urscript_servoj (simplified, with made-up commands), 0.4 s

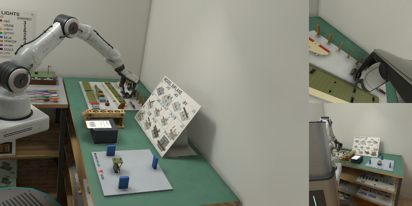R joints -5 47 77 -52 36 58, 835 10 30, 1 0 -100, 87 -49 1, 11, tips 21 43 176, 22 89 178, 9 62 94, -14 57 83, -30 58 75. Torso joints 485. Base. Camera -599 -1291 793, 74 56 -38, 64 -75 16
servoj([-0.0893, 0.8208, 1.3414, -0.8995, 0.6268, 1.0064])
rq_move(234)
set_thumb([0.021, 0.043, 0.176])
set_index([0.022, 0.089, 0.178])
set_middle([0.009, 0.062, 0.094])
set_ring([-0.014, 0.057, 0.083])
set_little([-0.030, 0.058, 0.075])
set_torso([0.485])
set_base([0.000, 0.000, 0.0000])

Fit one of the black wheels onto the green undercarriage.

servoj([-0.0892, 0.7726, 1.3301, -0.8527, 0.6794, 0.9198])
rq_move(255)
set_thumb([0.022, 0.057, 0.173])
set_index([0.024, 0.075, 0.174])
set_middle([0.009, 0.063, 0.090])
set_ring([-0.014, 0.060, 0.080])
set_little([-0.030, 0.058, 0.073])
set_base([0.000, 0.000, 0.0004])
